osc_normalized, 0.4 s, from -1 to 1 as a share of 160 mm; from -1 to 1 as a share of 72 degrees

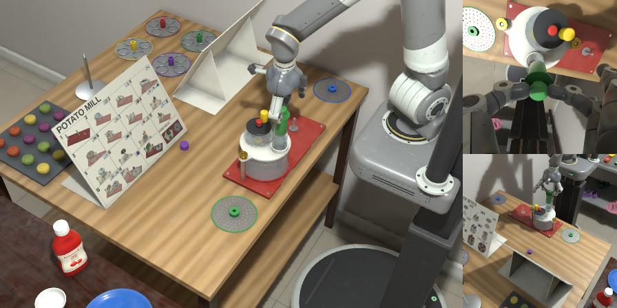R 409 67 263, 1 -7 -100, 18 -98 7, 22, tips 0 -26 158, 30 95 176, 0 20 160, -30 94 176. Camera -149 1188 1373, 38 -58 -72, -84 -55 0

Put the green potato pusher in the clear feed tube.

[-0.004, -0.003, -0.035, 0.000, 0.000, 0.000, 0.90, 0.000, 0.000, 0.000, 0.000, 0.000, 0.000, 0.000, 0.000, 0.000, 0.000, 0.000, 0.000]
